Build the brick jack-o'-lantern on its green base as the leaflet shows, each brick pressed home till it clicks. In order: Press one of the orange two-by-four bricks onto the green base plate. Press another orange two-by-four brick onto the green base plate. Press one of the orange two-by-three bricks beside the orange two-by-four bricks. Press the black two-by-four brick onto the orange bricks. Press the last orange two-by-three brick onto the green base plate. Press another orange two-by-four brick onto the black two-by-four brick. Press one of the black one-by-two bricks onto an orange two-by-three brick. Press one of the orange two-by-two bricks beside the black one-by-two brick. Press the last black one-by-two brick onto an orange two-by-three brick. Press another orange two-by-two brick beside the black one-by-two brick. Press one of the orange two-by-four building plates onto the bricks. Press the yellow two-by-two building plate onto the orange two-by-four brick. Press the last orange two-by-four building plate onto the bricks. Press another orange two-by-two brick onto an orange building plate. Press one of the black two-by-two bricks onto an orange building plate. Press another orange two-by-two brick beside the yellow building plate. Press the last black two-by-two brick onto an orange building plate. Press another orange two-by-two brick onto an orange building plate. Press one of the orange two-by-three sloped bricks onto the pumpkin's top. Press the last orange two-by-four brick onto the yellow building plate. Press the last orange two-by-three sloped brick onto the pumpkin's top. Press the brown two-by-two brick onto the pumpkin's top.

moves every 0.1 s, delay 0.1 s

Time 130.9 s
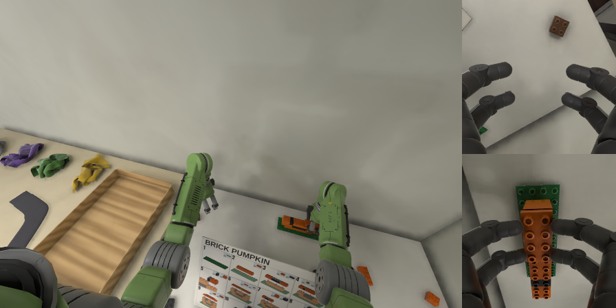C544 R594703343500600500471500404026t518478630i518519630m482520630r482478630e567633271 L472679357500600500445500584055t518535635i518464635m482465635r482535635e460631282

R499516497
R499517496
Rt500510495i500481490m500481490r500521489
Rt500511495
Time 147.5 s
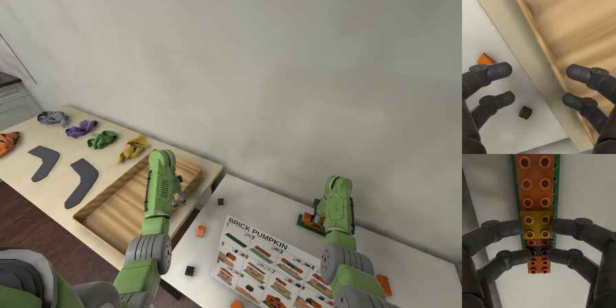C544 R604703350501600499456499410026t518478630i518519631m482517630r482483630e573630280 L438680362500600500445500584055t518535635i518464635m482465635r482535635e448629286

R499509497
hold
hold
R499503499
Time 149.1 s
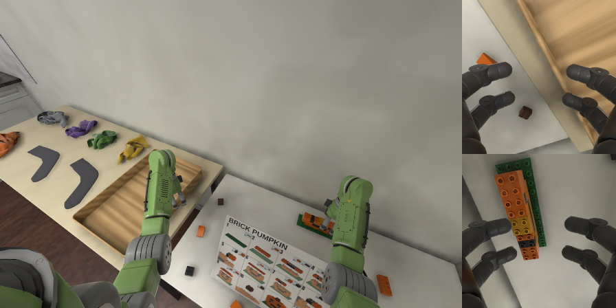C544 R607687337500600502439502421054t518464635i518535635m482535635r482465635e571635268 L438680362500600500445500584055t518535635i518464635m482465635r482535635e448629286

R514486439498527501500
R515494438498527501500
R515500436498527501500
R515507436498527500500
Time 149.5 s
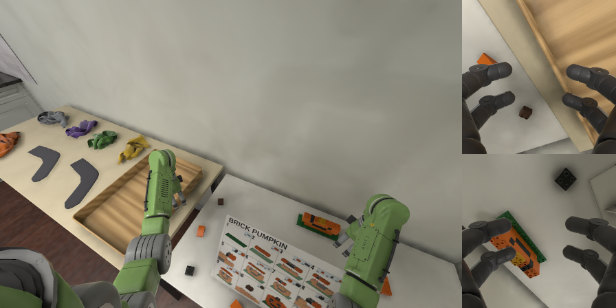C544 R613681312500600502414501449055t518464635i518535635m482535635r482465635e568639252 L438680362500600500445500584055t518535635i518464635m482465635r482535635e448629287

R515513437498527500500
R514519438498527501500
R514524440499526500500
R513529442499525500500
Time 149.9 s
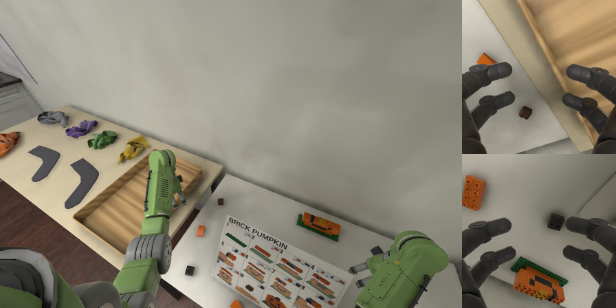C544 R619685286500600501401500486055t518464635i518535635m482535635r482465635e562643239 L438680362500600500445500584055t518535635i518464635m482465635r482535635e448629287

R512532444499524500500
R512536447499523500500
R511539451499521499500
R509537460499517499500
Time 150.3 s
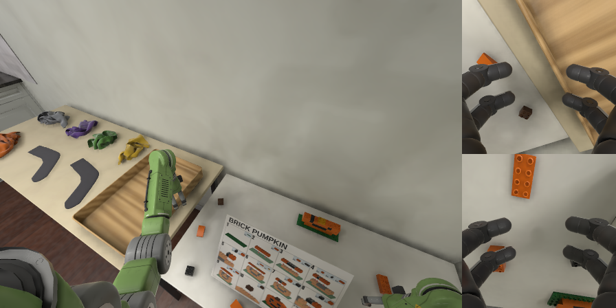C544 R625698263499600501402499520055t518464635i518535635m482535635r482464635e555647233 L438680363500600500445500584055t518535635i518464635m482465635r482535635e448629287

R506531472499512499500
R503519485499506499500
hold
hold
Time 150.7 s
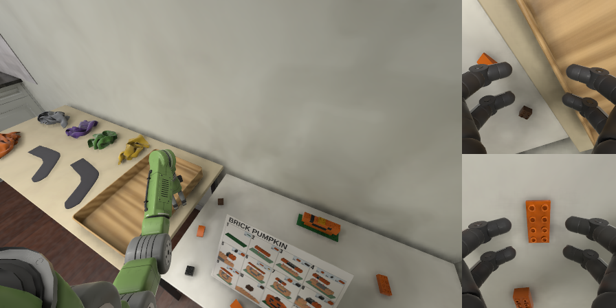C544 R628711252499600501407499538055t518464635i518535635m482535635r482464635e553648233 L438680363500600500445500584055t518535635i518464635m482465635r482535635e448629287

hold
R499515500t500505495i500495495m500495495r500505495
R499528501499501500500
R499524500i500496496
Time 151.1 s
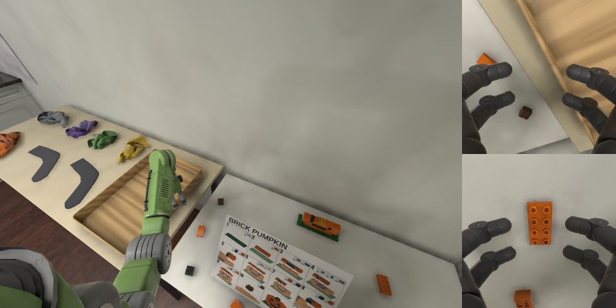C544 R628714251500600500408500538053t518465634i518534634m482534635r482466634e553648232 L438680363500600500445500584055t518535635i518464635m482465635r482535635e448629287

R500512500i500499499
Rt500500501m500499500r500501500
Rt500500503i500494499m500494499r500506499
Rt500498501i500500501m500499500r500501500
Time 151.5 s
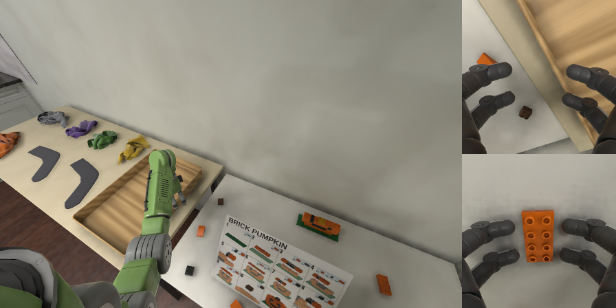C544 R628721252500600499408500539045t518469631i518530630m482530630r482470630e554649232 L438680362500600500445500584055t518535635i518464635m482465635r482535635e448629287

Rt500501499i500497499m500497499r500503499
Ri500498500m500498500r500502500
Rt500507499i500494500m500494501r500508501
Rt500510500i500496501m500496501r500504501
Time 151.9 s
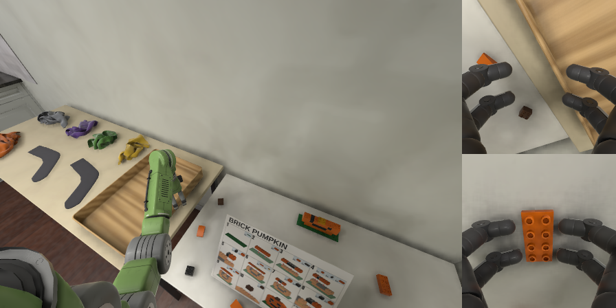C544 R628721252500600499408500539041t518470631i518526630m482526630r482474630e554649233 L438680363500600500445500584055t518535635i518464635m482465635r482535635e448629287

Rt500511500i500496501m500496501r500504501
Rt500503500i500495500m500495500r500505500
Rt500501500i500495500m500495500
Rt500499498i500494497m500494497r500505497
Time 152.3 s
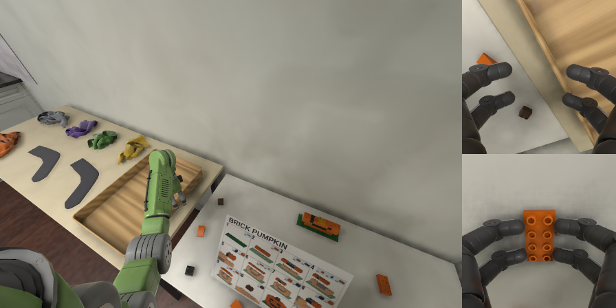C544 R628720252500600499408500539028t518478631i518522631m482522631r482479631e554649233 L438680363500600500445500584055t518535635i518464635m482465635r482535635e448629287

hold
R500501499m500496497
Rm500496498r500506498
Rt500501499m500495498
Rt500502499i500495498r500507497
Rm500493497r500508497
Rt500503499i500494498r500509497
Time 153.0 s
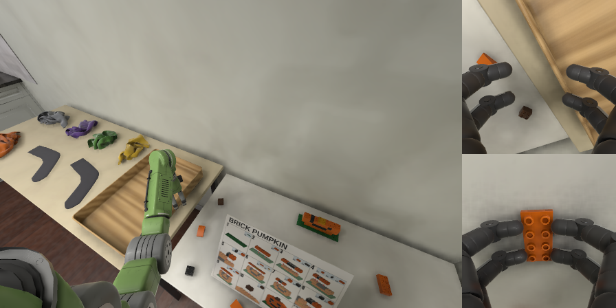C544 R628720252500600499408500539026t518478629i518520629m482520630r482479630e554649232 L438680363500600500445500584055t518535635i518464635m482465635r482535635e448629287

Ri500493497m500492497r500510496
Rt500504498i500492496m500491496r500511495
R500499499i500491496m500490496r500512495
R500493499t500505498i500490496m500489495
R499483503500499500500i500489495r500513494
R493465521500491500500t500506497m500488494r500514493
R487451541500482500500t500507497i500488494m500487494r500515493
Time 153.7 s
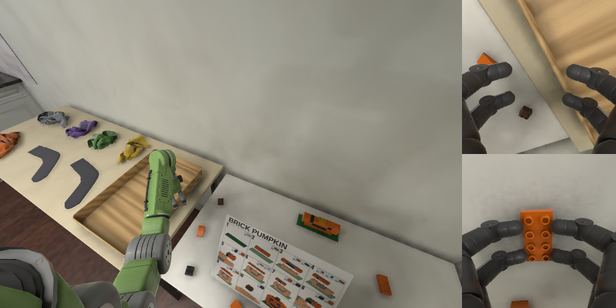C544 R627716253500600499407500537026t518478630i518520630m482520630r482479630e553649232 L438680363500600500445500584055t518535635i518464635m482465635r482535635e448629287

R484451551500478500500i500487493m500486493r500516492
R484459553500478501500t500508496i500486493r500517492
R484465554501477502500m500485492r500518491
R484469556501476501500t500509495i500485492m500484491
